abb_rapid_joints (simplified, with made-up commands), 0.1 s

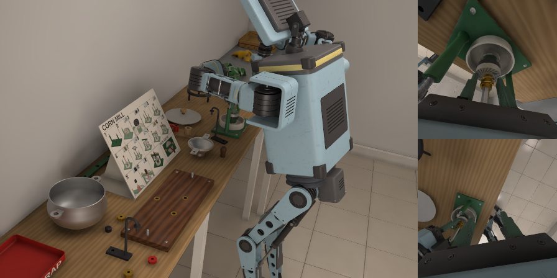R joints 128 72 -101 130 100 -92 99, 356 -317 232, 0 1 -100, -67 -74 0, 57. L joints 104 -5 -102 71 -65 65 -67, 400 -161 102, -33 -32 -89, 70 -71 0, 41. Torso joints 466. Base. Camera -611 1661 1020, 47 -75 -47, -82 -57 10
T_ROB_R: MoveAbsJ [128.1,72.2,-100.5,129.7,99.9,-92.2,99.4], v10, fine, tool0;
T_ROB_R: g_MoveTo 57.2;
T_ROB_L: MoveAbsJ [104.4,-5.5,-102.1,70.6,-64.6,64.9,-67.3], v10, fine, tool0;
T_ROB_L: g_MoveTo 40.7;
Set_torso [465.9];
Set_base [0.0,0.0,0.0];

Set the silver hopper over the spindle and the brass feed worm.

T_ROB_R: g_MoveTo 44.5;
